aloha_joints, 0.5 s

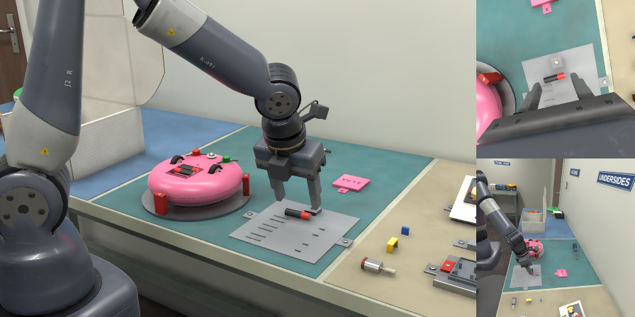R joints 40 26 101 20 40 -57, 426 -237 50, 32 3 -95, 6 -100 -1, 61. Torso joints 398. Base. Camera -317 -677 464, 74 57 -36, 59 -80 -5
[0.690, 0.458, 1.771, 0.357, 0.704, -0.996, 0.55, 0.398, 0.000, 0.000, 0.000]

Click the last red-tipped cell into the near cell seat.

[0.669, 0.500, 1.774, 0.357, 0.661, -1.001, 0.55, 0.398, 0.000, 0.000, 0.000]
